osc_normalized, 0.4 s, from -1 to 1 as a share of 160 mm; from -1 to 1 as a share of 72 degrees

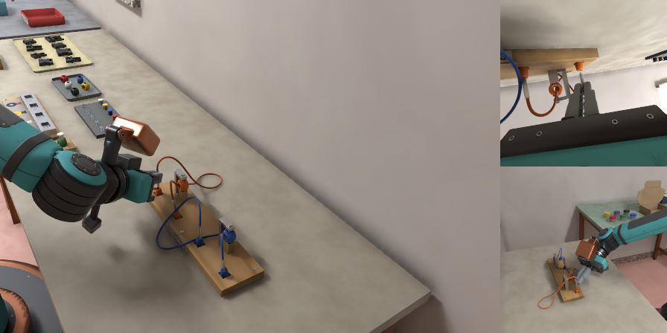R 485 12 65, 54 71 -45, -80 61 0, 4. Camera 485 -712 566, 22 81 -55, 97 -21 7

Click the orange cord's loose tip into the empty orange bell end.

[0.002, -0.001, -0.086, 0.006, -0.004, 0.000, 1.00]
